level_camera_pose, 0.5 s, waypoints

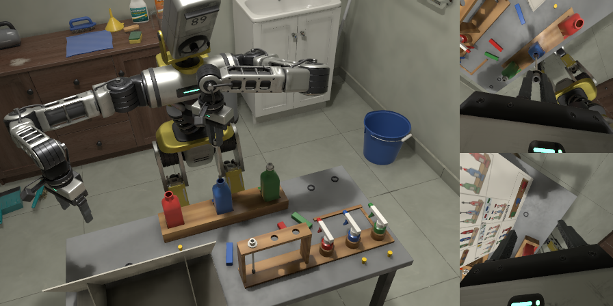R -469 822 709, 1 100 0, -84 1 54, 84. L -89 757 902, 0 100 1, -84 0 54, 16. Base. Camera 1101, -4 67 74, 100 6 0
R383705427501600500416501554084 L478689476500600501416500554016 B500500500

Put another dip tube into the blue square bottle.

R383705427500600500416501554084 L478712475500600501416500554014
